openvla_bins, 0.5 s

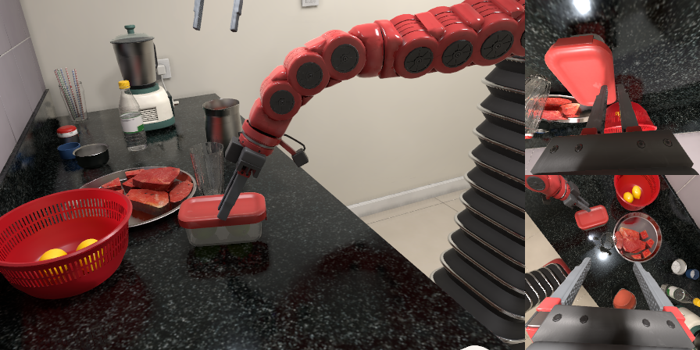R -105 -333 891, -15 99 5, -94 -16 32, 80. L -71 63 745, -43 83 36, 6 43 -90, 18. Camera 462, -6 -90 -44

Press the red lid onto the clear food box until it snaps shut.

128 128 128 128 128 128 255 125 112 154 128 128 128 35
